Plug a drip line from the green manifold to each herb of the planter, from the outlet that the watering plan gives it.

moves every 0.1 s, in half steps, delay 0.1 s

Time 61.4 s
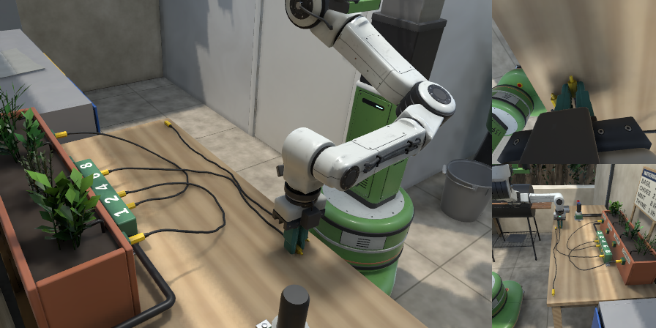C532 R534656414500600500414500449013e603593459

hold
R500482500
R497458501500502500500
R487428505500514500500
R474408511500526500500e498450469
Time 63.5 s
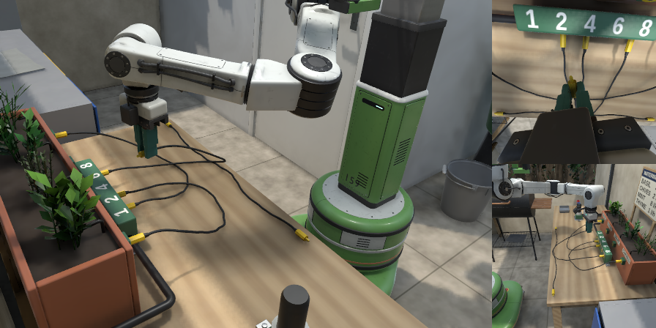C532 R450621448500600501425500567013e534571429

R392510541500532500500
R403520531500520500500e406496532
R426536512e434506529
R448546495499502502500e460516522
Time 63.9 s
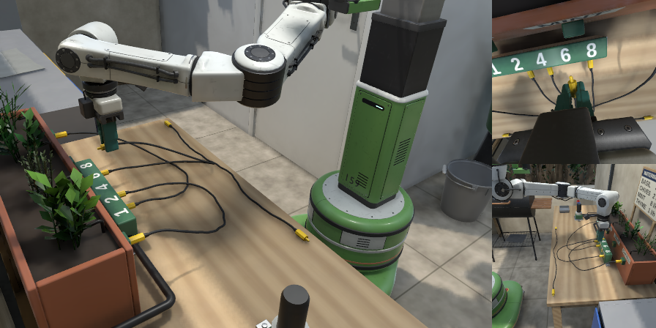C532 R428624456501600501441500581013e510569435

R463538485e476514516
R473522482e480504511
R486508488
R496502494
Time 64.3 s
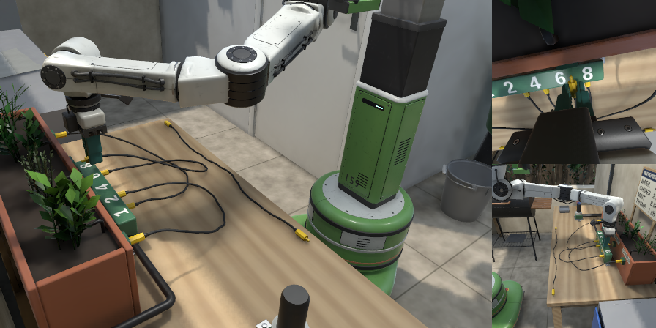C532 R421631454500600500441500581013e502572439

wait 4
R502498501
hold
R502498501
hold
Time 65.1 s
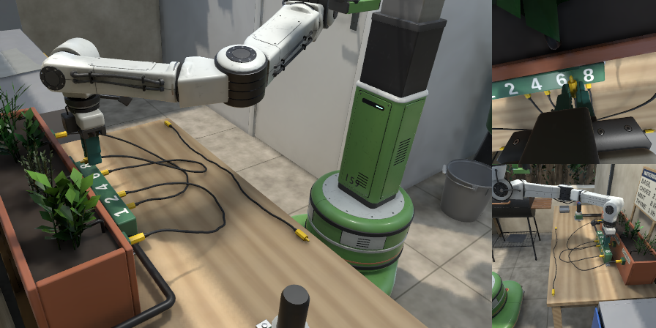C532 R421631453500600500441500581013e502571439

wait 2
R493500497
R487500495
R486500492
R487500490
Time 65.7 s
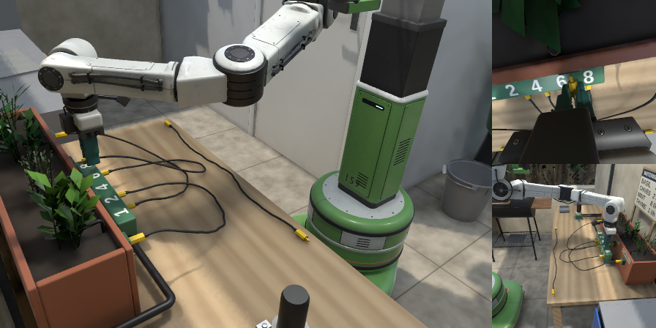C532 R420631453500600500441500581013e501571440

R485498489
R483498489
R482498486
R480500485
